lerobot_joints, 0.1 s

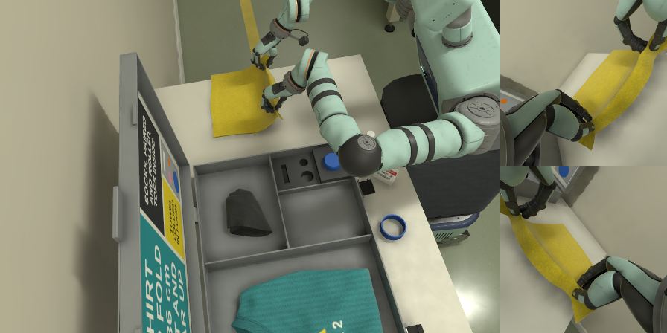R joints 102 73 -70 116 89 -81 84, 592 -160 70, 2 0 -100, 98 21 2, 3, tips 14 33 102, 17 48 105, 4 50 104. L joints 115 46 -79 106 92 -97 115, 581 8 72, 1 -1 -100, -100 7 -1, 1, tips 14 -34 103, 17 -48 105, 3 -47 104. Torso joints 96. Base. Camera 639 753 1024, 2 -51 -86, -99 8 -7
{"right_j1.pos": 101.9, "right_j2.pos": 73.1, "right_j3.pos": -70.5, "right_j4.pos": 116.0, "right_j5.pos": 89.2, "right_j6.pos": -80.6, "right_j7.pos": 84.0, "right_grip.pos": 4, "right_thumb_x.pos": 14.4, "right_thumb_y.pos": 33.4, "right_thumb_z.pos": 102.4, "right_index_x.pos": 17.2, "right_index_y.pos": 48.3, "right_index_z.pos": 104.5, "right_middle_x.pos": 3.6, "right_middle_y.pos": 49.7, "right_middle_z.pos": 104.2, "left_j1.pos": 115.3, "left_j2.pos": 45.9, "left_j3.pos": -79.0, "left_j4.pos": 105.9, "left_j5.pos": 92.4, "left_j6.pos": -96.8, "left_j7.pos": 114.9, "left_grip.pos": 1, "left_thumb_x.pos": 13.5, "left_thumb_y.pos": -33.7, "left_thumb_z.pos": 103.2, "left_index_x.pos": 17.1, "left_index_y.pos": -47.7, "left_index_z.pos": 105.0, "left_middle_x.pos": 3.0, "left_middle_y.pos": -46.6, "left_middle_z.pos": 104.2, "t1.pos": 96.0, "forward.pos": 0.0, "left.pos": 0.0, "turn_left.pos": 0.0}

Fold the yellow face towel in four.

{"right_j1.pos": 103.3, "right_j2.pos": 75.4, "right_j3.pos": -70.7, "right_j4.pos": 120.2, "right_j5.pos": 93.5, "right_j6.pos": -83.3, "right_j7.pos": 86.4, "right_grip.pos": 0, "right_thumb_x.pos": 14.5, "right_thumb_y.pos": 44.8, "right_thumb_z.pos": 97.9, "right_index_x.pos": 17.2, "right_index_y.pos": 39.0, "right_index_z.pos": 101.2, "right_middle_x.pos": 4.1, "right_middle_y.pos": 45.6, "right_middle_z.pos": 102.3, "left_j1.pos": 117.2, "left_j2.pos": 46.5, "left_j3.pos": -79.5, "left_j4.pos": 109.6, "left_j5.pos": 96.8, "left_j6.pos": -98.9, "left_j7.pos": 118.8, "left_grip.pos": 0, "left_thumb_x.pos": 15.1, "left_thumb_y.pos": -48.6, "left_thumb_z.pos": 97.1, "left_index_x.pos": 16.7, "left_index_y.pos": -35.8, "left_index_z.pos": 100.0, "left_middle_x.pos": 3.4, "left_middle_y.pos": -42.1, "left_middle_z.pos": 102.1, "t1.pos": 96.0, "forward.pos": 0.1, "left.pos": 0.0, "turn_left.pos": 0.0}
